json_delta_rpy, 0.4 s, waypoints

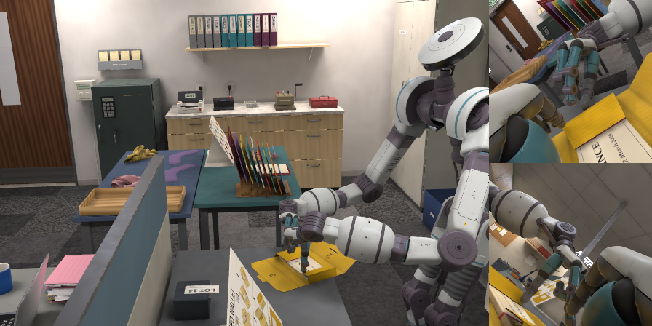R 677 -36 857, 36 75 -56, 8 57 81, 14, tips 22 34 153, 23 83 155, 8 54 93. L 694 80 849, 6 -20 -98, -26 94 -21, 78, tips 24 8 152, 21 -128 153, 9 -54 93. Base. Camera 1187 1667 1714, -19 -94 -28, -98 20 -3

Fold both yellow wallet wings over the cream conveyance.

{"right": {"position": {"x": 3.3, "y": -8.2, "z": 1.2}, "rotation": {"roll": 0.0, "pitch": 0.1, "yaw": 0.0}, "grip": 0.13, "thumb": {"thumb_x": -0.3, "thumb_y": -1.0, "thumb_z": -0.5}, "index": {"index_x": -0.4, "index_y": 0.3, "index_z": 0.0}, "middle": {"middle_x": -0.1, "middle_y": -0.2, "middle_z": 0.3}}, "left": {"position": {"x": 0.8, "y": -5.1, "z": -19.4}, "rotation": {"roll": 7.9, "pitch": 2.4, "yaw": -0.3}, "grip": 0.67, "thumb": {"thumb_x": 0.0, "thumb_y": 1.1, "thumb_z": 0.0}, "index": {"index_x": -0.2, "index_y": -2.1, "index_z": -0.3}, "middle": {"middle_x": 0.0, "middle_y": -0.3, "middle_z": -0.5}}, "base": {"forward": 0.0, "left": 0.1, "turn_left": 0.0}}
